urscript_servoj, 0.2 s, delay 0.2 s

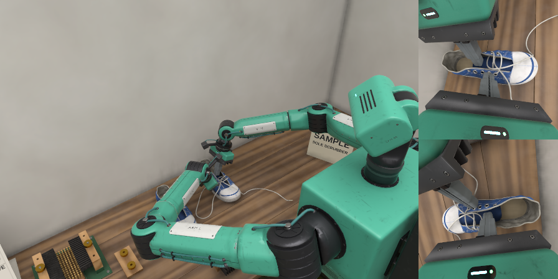R joints 80 14 -96 63 -85 66 -43, 710 -4 77, 0 27 -96, 100 -1 0, 0. L joints 69 32 -87 88 -103 42 -44, 679 38 73, 30 -56 -77, -93 2 -37, 1. Torso joints 639. Base. Camera -200 650 1073, 67 -46 -59, -58 -81 -3
servoj([1.3907, 0.2420, -1.6674, 1.0973, -1.4780, 1.1526, -0.7458]) # right
rq_move(255) # right
servoj([1.1975, 0.5622, -1.5221, 1.5312, -1.8000, 0.7262, -0.7654]) # left
rq_move(252) # left
set_torso([0.639])
set_base([0.000, 0.000, 0.0000])

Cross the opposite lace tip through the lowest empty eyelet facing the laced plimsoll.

servoj([1.4083, 0.2265, -1.7301, 1.1613, -1.5445, 1.1778, -0.6386]) # right
rq_move(254) # right
servoj([1.1974, 0.5618, -1.5227, 1.5309, -1.8021, 0.7261, -0.7639]) # left
rq_move(255) # left
set_base([0.000, 0.000, -0.0003])
